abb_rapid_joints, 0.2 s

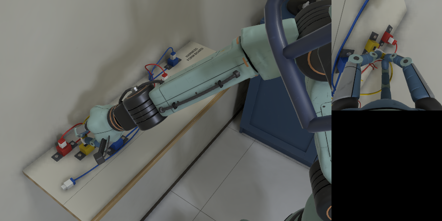R joints -24 5 112 -74 15 87, 555 186 75, 73 11 -67, 68 -3 74, 7, tips 0 -22 146, 3 0 145, -9 1 143. Torso joints 112. Base. Camera 65 558 728, 39 -60 -70, -84 -55 0
MoveAbsJ [-23.9,4.6,112.2,-74.0,15.2,87.4], vmax, fine, tool0;
g_MoveTo 6.9;
Set_thumb [0.0,-21.9,146.4];
Set_index [3.2,0.1,144.7];
Set_middle [-9.1,0.5,143.3];
Set_torso [112.2];
Set_base [0.0,0.0,0.0];

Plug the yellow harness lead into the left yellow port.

MoveAbsJ [-23.8,5.1,112.6,-77.4,14.8,90.9], vmax, fine, tool0;
g_MoveTo 4.1;
Set_thumb [0.0,-21.6,146.5];
Set_index [-6.8,-2.4,139.1];
Set_middle [-0.3,0.8,139.3];
Set_base [0.1,0.0,0.0];
